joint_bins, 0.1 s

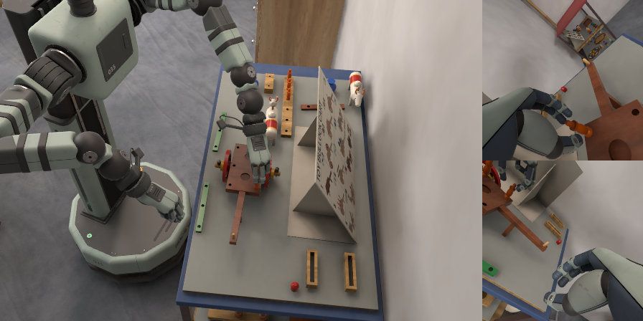R joints 149 77 33 125 51 16 -54, 469 -334 184, 8 0 -100, 99 8 8, 18, tips 13 24 105, 19 55 106, 5 54 106, -9 33 55. L joints 116 -12 23 71 -10 -6 -33, 604 -105 140, 12 -12 -99, -60 79 -16, 25, tips 12 -20 104, 20 -58 105, 5 -58 105, -8 -34 55. Torso joints 737. Base. Camera 859 -834 1171, -24 58 -78, 92 40 2

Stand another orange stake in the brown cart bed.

128 128 128 128 128 128 128 57 128 128 128 128 128 128 128 128 128 128 128 128 138 136 127 146 126 134 128 84 128 128 128 128 128 128 128 128 128 128 128 128 128 128 128 128
